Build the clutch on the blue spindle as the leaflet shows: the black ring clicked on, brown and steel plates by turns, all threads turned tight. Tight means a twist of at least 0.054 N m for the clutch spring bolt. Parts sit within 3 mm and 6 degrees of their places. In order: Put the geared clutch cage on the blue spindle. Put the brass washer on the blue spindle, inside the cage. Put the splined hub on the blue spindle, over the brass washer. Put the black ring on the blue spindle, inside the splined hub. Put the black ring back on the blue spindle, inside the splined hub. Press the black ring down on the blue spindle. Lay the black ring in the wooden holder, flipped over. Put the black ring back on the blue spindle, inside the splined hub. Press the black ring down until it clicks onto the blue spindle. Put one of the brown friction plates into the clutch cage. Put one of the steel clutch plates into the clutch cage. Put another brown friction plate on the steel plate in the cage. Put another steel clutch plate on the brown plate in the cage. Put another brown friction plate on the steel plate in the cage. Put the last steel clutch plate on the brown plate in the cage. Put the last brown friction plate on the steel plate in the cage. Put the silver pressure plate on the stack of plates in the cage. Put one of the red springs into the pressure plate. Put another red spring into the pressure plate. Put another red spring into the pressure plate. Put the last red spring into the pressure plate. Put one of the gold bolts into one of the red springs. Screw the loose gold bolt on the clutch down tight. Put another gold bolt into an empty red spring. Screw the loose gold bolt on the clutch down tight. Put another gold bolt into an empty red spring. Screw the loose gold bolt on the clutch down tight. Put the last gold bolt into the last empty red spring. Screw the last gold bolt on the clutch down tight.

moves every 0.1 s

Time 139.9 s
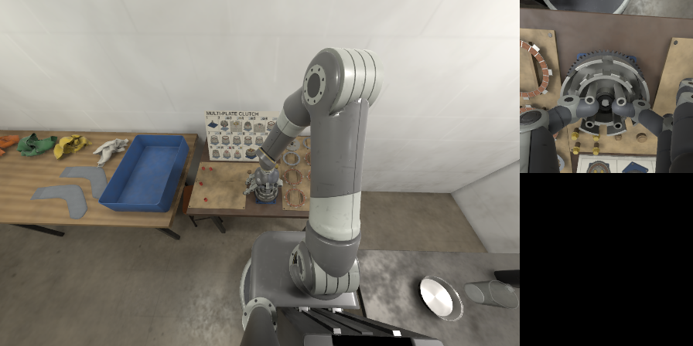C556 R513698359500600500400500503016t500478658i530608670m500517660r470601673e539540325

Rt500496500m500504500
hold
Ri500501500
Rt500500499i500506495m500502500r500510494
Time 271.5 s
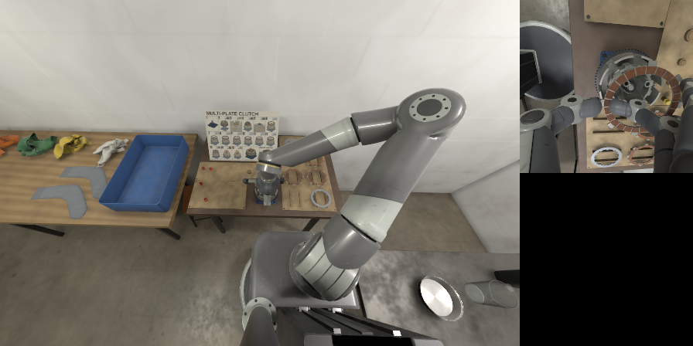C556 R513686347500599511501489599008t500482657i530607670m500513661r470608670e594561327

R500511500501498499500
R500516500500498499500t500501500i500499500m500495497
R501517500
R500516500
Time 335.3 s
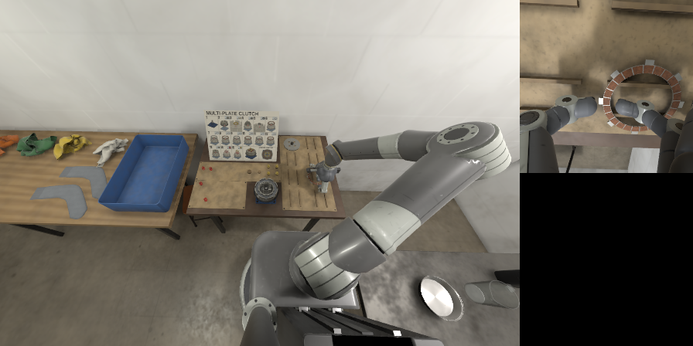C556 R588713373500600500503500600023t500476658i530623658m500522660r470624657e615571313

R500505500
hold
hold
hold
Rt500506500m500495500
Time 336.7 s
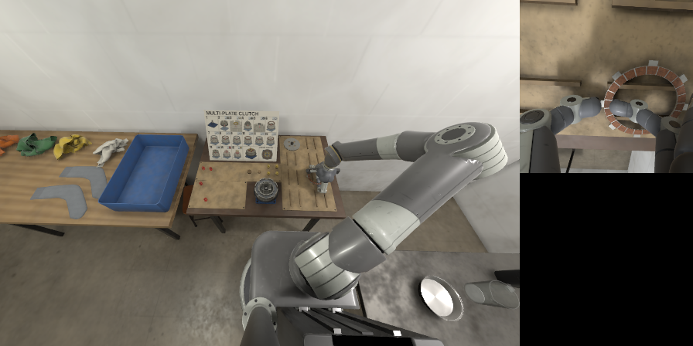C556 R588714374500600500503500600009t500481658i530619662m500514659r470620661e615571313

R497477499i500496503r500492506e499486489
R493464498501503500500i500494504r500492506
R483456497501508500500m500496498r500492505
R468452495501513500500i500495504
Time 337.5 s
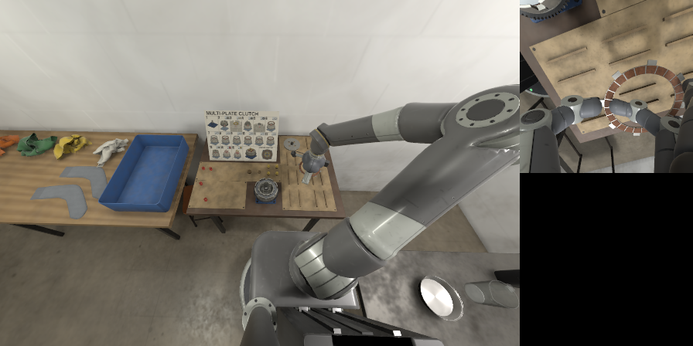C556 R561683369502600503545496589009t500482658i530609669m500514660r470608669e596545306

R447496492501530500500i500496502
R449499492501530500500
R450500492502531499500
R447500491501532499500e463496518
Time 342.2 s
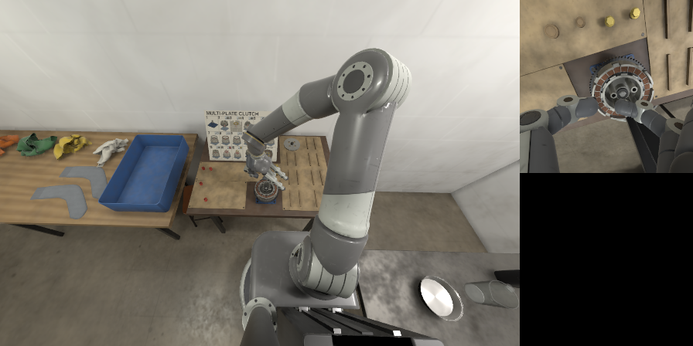C556 R508684368507600497590492457021t500477658i530623658m500521661r470624657e555544328

R534500539502545503500e501499499
R534500541503545502500e486495498
R530500539503540501500e477497500
R527500537503534501500e472500502
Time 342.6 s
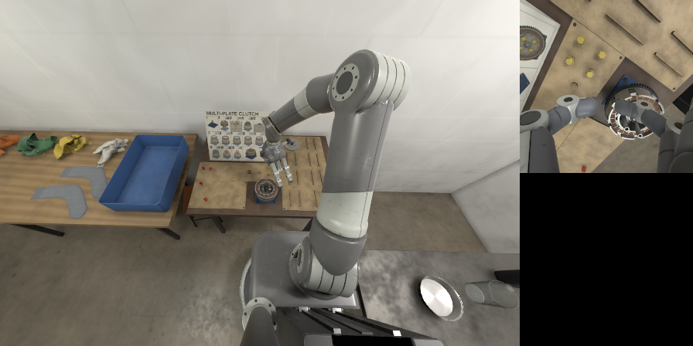C556 R522685386501600497544496410021t500477658i530623659m500521661r470624657e552543328

R527499539503530501500e473504506
R530499545503525500500e484512513
R533500551502518499500e492520520
R534501555501509500500e491526524
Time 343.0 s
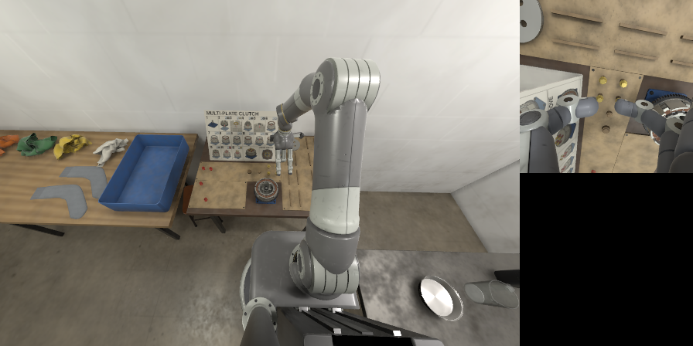C556 R535684406500600499506499400021t500477658i530623659m500521661r470624657e544548334

R533501557501503500500e489532527
R530503557e497538529
R528507555
R527516549
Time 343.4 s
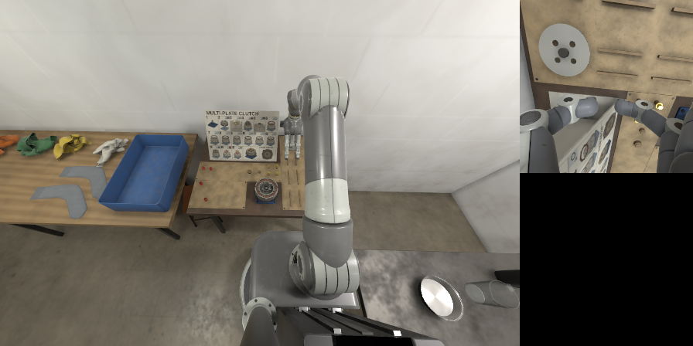C556 R549686431500600499503499400021t500477658i530623659m500521661r470624657e543565347

R523523544
R519529538
R516535531
R512534521
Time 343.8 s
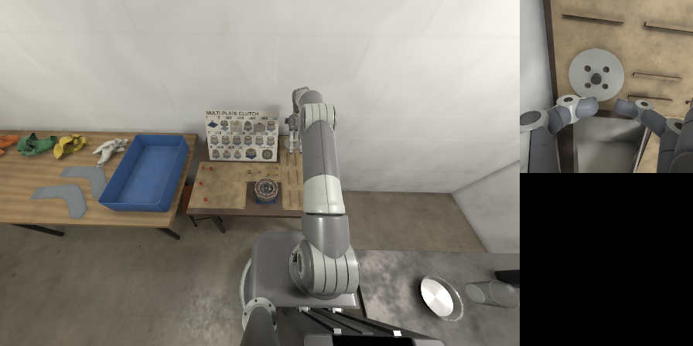C556 R557698448500600499503499400021t500477658i530623659m500521661r470624657e548590358

R506524510
R501513503
hold
hold
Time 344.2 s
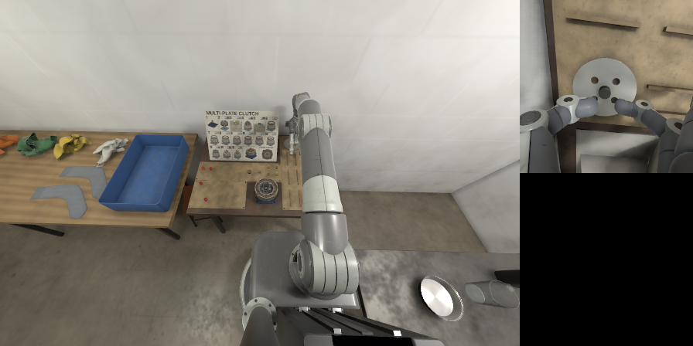C556 R559705451500600500504500400021t500477658i530623659m500521661r470624657e549599360

hold
R501505500
R501511500500501500500
R501514500
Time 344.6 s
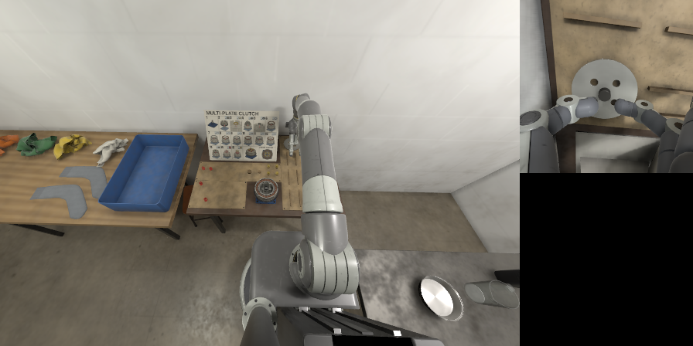C556 R559707451500600500503500400021t500477658i530623659m500521661r470624657e549600360

R500513500
R500508500
R500504500
R500502500
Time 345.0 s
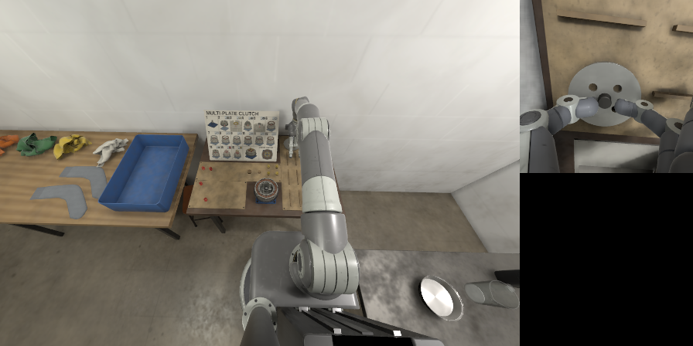C556 R559711451500600500503500400021t500477658i530623659m500521661r470624657e549603360

hold
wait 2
Rt500505500i500502498m500494499
hold
hold
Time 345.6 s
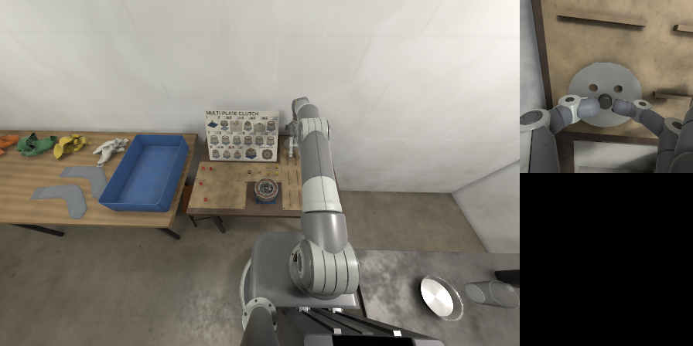C556 R559711451500600500503500400014t500480658i530622659m500517660r470624657e549603360

Rt500498500m500495500
Rt500499499m500498499
Rt500502498i500500499m500496497r500496503
Rt500505497i500496504m500494496r500493506
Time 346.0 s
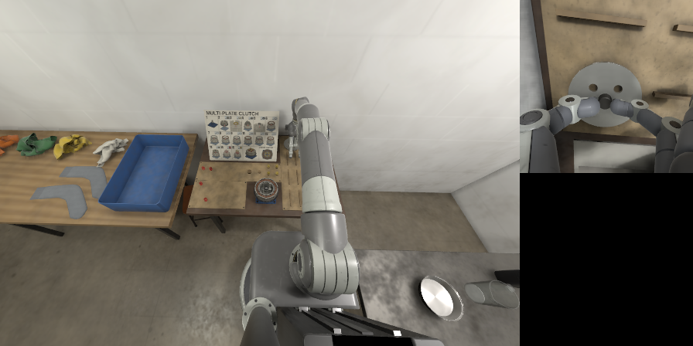C556 R559711451500600500503500400013t500479658i530621660m500515660r470623658e549603360

Ri500492506r500492506
Rt500505498i500492506m500493497r500492506
R500499500i500492506r500492506
R500497500i500492505r500492505
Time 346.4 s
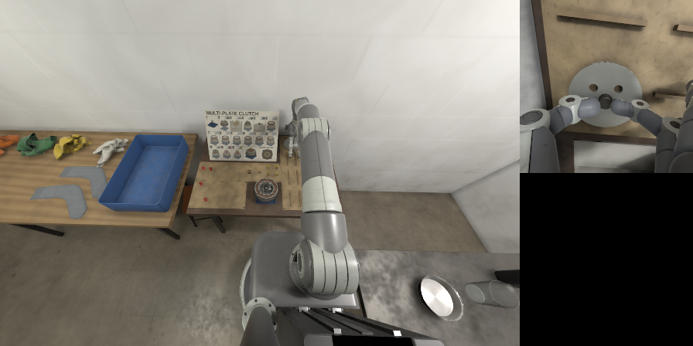C556 R559711451500600500503500400012t500480658i530612667m500516660r470614665e549603360

R500496500t500505498i500494504m500492496r500492505
R500494500r500492505
R500491499i500495503r500492505
R497481493500499500500i500496502r500492505
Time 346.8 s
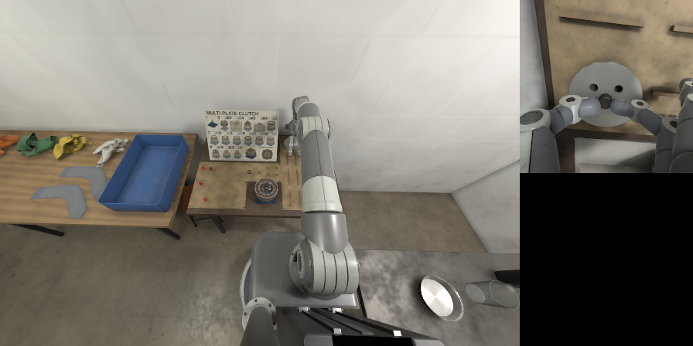C556 R559709450500600500503500400012t500480658i530606671m500515660r470604672e549601360

R494467482500496500500r500492504
R491459471500493500500t500506497i500498501e488439485
R489463463500492500500i500497502e488439480
R488469460499491500500i500496502r500497501
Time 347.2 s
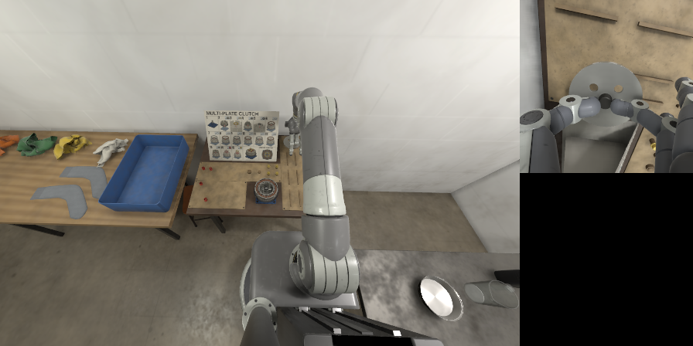C556 R555694439500600501512501401012t500480658i530602674m500515660r470596676e545577353

R487471457499490500500e486450473
R484474450499486500500i500499500
R480479442499482500500i500499500
R478485438499477499500
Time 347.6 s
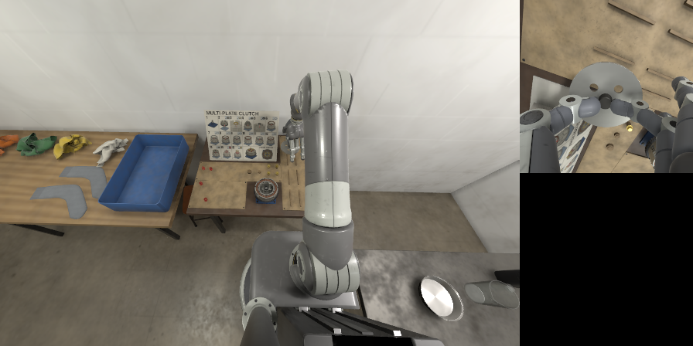C556 R548683417500600501532501405012t500480658i530598675m500515660r470594676e540554339

R476493436498471499500i500497501
R473498437498468500500
R472500441499467500500
R473500448499467500500
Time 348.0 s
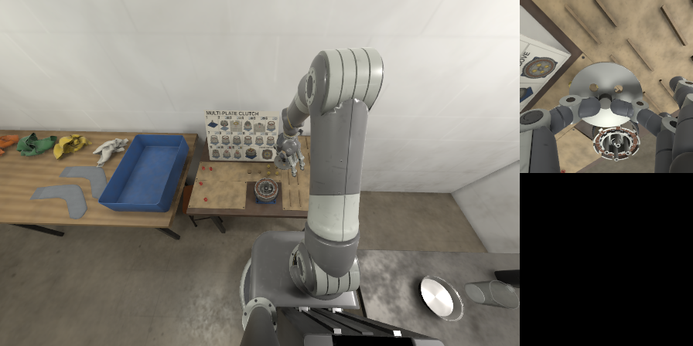C556 R536681390500600501572501430012t500480658i530596676m500515660r470594676e539539323

R473500453498468500500e501484479
R472500459498470500500e501487483
R472500464499472500500
R473499469499476500500
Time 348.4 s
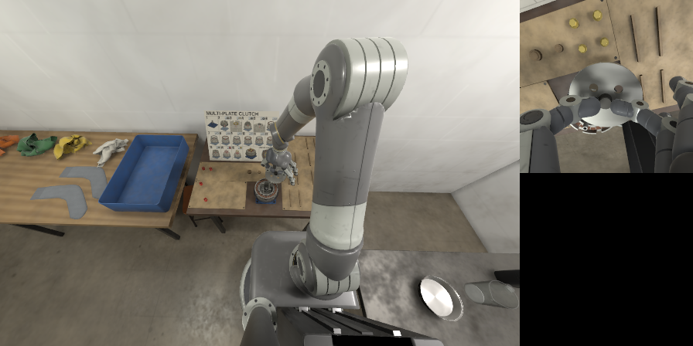C556 R524682371500600501596500471012t500480658i530595676m500515660r470594676e538533314

R474499473499481500500
R478500479500486501500
R485502486500491500500
R491505492499494500500
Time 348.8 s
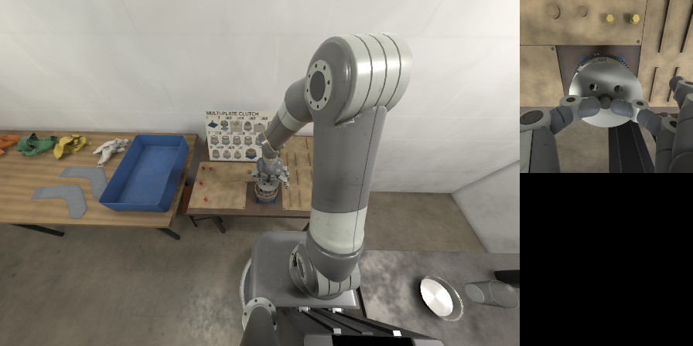C556 R515682362500600501600500494012t500480658i530595676m500515660r470594676e535531311

R496509497
R500508499
R501504500
hold
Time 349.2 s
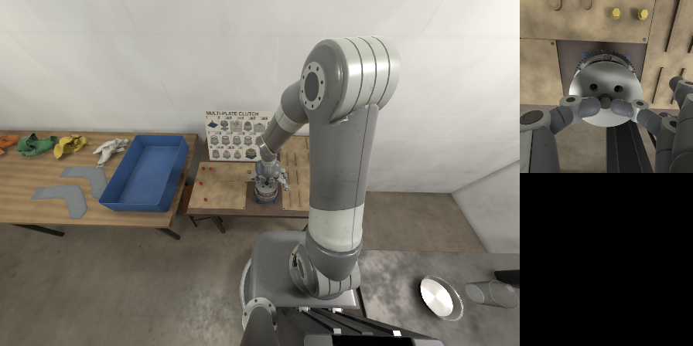C556 R514685361500600500600500496012t500480658i530595676m500515660r470594676e534532313

hold
R500499500
R500500499501500501500
R500501497501500502500
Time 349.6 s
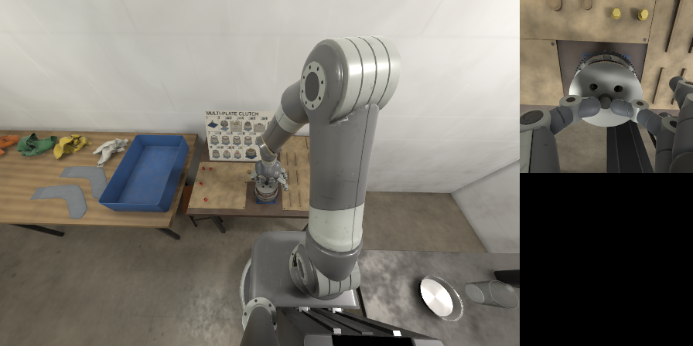C556 R514685361500600500600500496012t500480658i530595676m500515660r470594676e534532313

R500501497501500502500
R500502498500499502500
R500503498
R500503499500500501500
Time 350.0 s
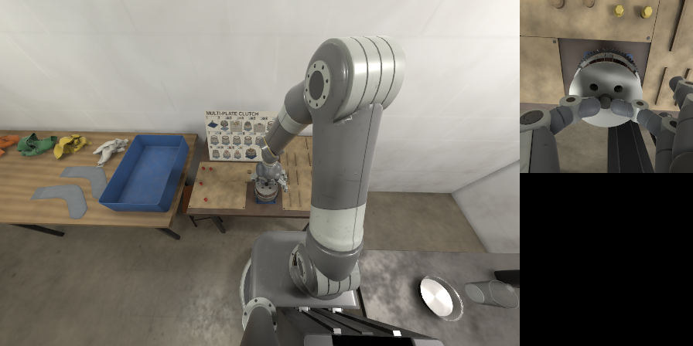C556 R513687360497600501600503497012t500480658i530595676m500515660r470594676e536533313

R500503500
R500504500
R500504500
R500504500
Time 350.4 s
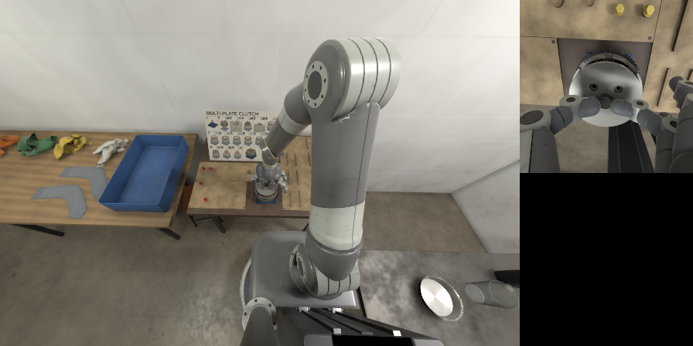C556 R513689360496600501600504497012t500480658i530595676m500515660r470594676e536533315

R500505500
R500505500
R500505500
R501505499
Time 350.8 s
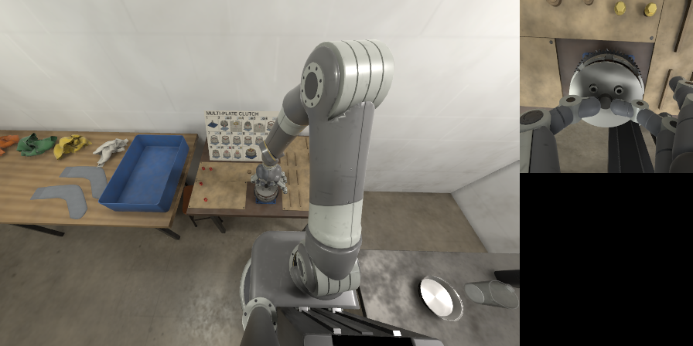C556 R513691360496600501600504497012t500480658i530595676m500515660r470594676e535535317

R501505499
R500504500
R500504500
R500503500
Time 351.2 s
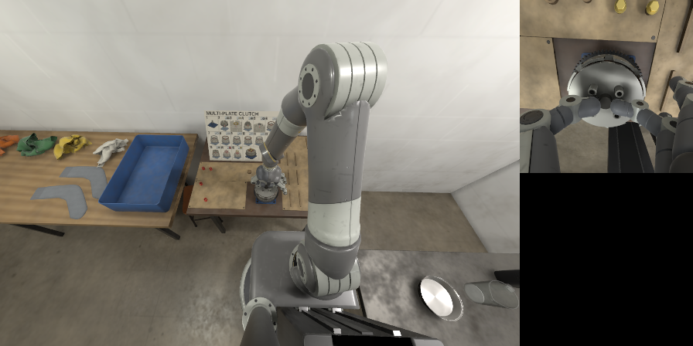C556 R513693360496600501600504497012t500480658i530595676m500515660r470594676e535536319

Ri500499500m500493497
hold
hold
R500500500t500503498m500496498
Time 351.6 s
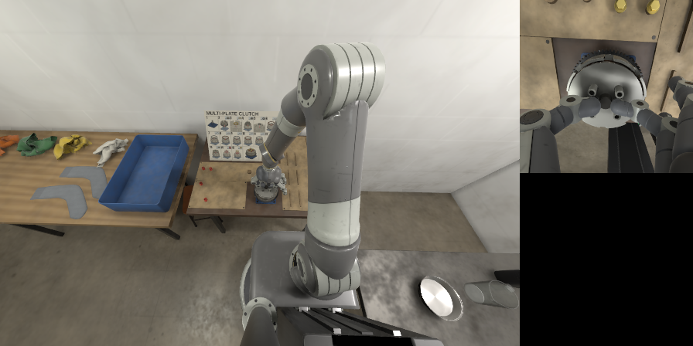C556 R513694360496600501600504497012t500480658i530594676m500516660r470594676e534536319

Rt500499500i500501500m500499500
Rt500498500m500501500
Rt500497500m500503500
Rt500495500m500505500
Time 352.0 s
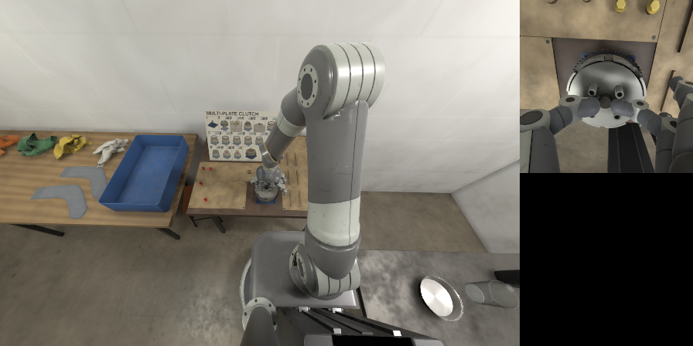C556 R513694360496600501600504497014t500479658i530595676m500516660r470594676e534536319

hold
hold
hold
R500496500t500501500i500512494r500513494
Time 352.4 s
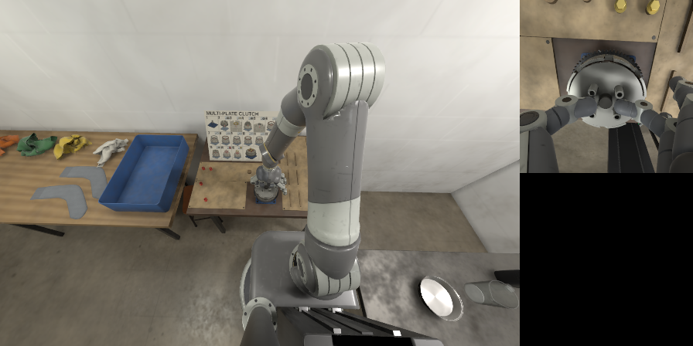C556 R513694360496600501600504497022t500475658i530595676m500520661r470594676e534536319

R500489500i500517491r500517491
R498482499i500520488r500517490
R494478499i500515490r500516489
R484481498500501500500i500511491r500514489
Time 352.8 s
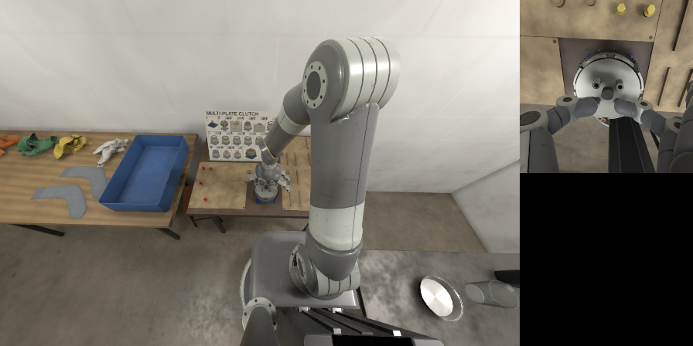C556 R512687359496600501600504496021t500476658i530616664m500521661r470613666e535532313

R471491497i500508493r500510492
R458498495500502499500r500506495
R448501494500503499500i500503497e474506501
R442500494500503499500i500505496
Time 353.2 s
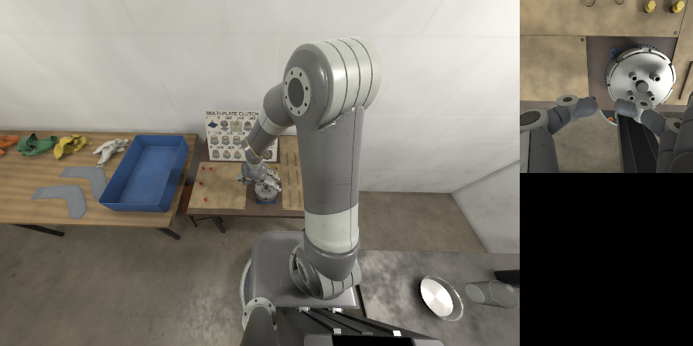C556 R495684358498600501600503493021t500476658i530620661m500521661r470624657e527533311

R440500493499503499500
R438500492499504500500i500503497
R439500493500505500500i500504496
R440502493500504500500i500504496
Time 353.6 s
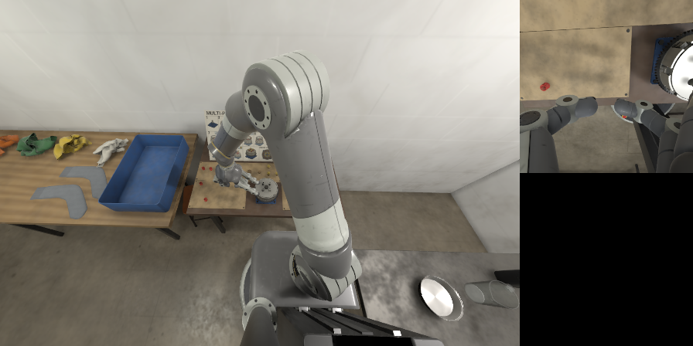C556 R468684354499600500599501486021t500476658i530620661m500521661r470624657e511537311

R439505493500504500500i500503497e467517502
R442513493500504500500i500503497e466522505
R447525494
R456534495500501500500i500503497
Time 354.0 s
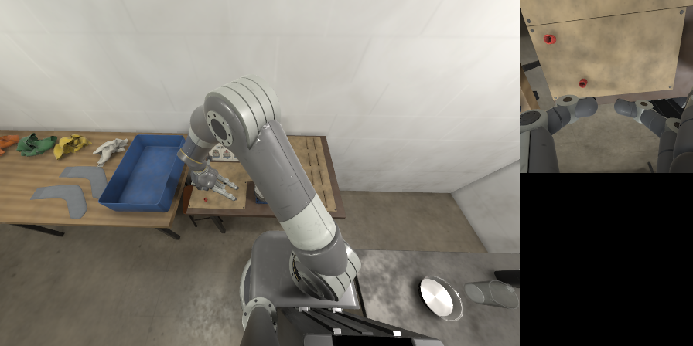C556 R442690352500600500598500481021t500476658i530619662m500521661r470624657e495548313

R467538496500502501500i500503497
R481533498501501501500i500503497
R493522500501500501500i500503497
R499512501
